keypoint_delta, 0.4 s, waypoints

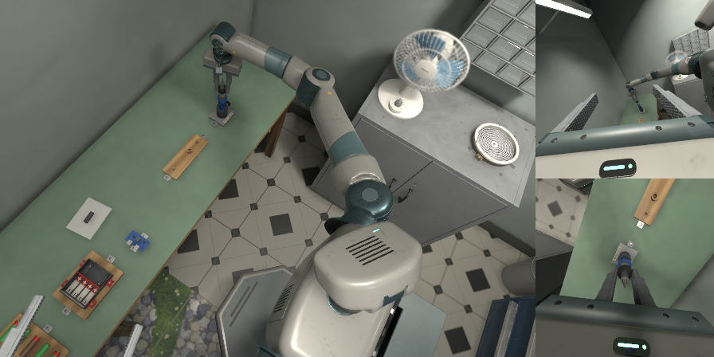R -31 1109 864, 0 100 0, -97 0 26, 31. L -184 564 18, 25 7 97, 91 32 -26, 128. Base. Camera 2094, 12 91 40, 99 -13 0

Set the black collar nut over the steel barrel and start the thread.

R501512499490500518507500484 L500500499501500500501500500 B500500500
